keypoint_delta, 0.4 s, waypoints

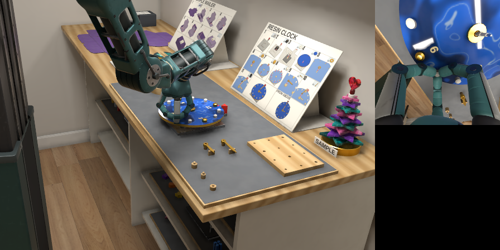R -17 581 1188, 0 100 0, 90 0 -43, 7, tips 0 -12 135, 10 6 135, -10 6 135. Base. Camera 1467, 2 45 89, 100 -4 0

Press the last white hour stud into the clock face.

R501493500506500496493500502t500510493i486492488m514492489 B500500500
